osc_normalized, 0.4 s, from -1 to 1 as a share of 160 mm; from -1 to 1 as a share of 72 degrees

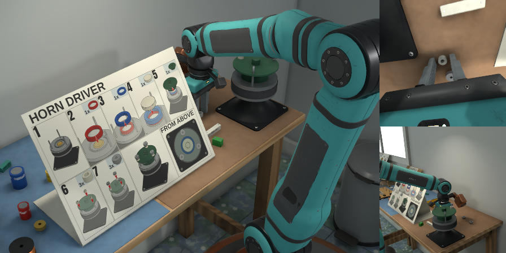R 442 -47 15, 0 0 -100, -25 97 0, 30. Base. Camera -501 712 818, 65 -50 -58, -61 -79 0

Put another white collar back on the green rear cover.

[0.000, 0.003, -0.003, 0.000, 0.000, 0.000, 0.85, 0.000, 0.000, 0.000]
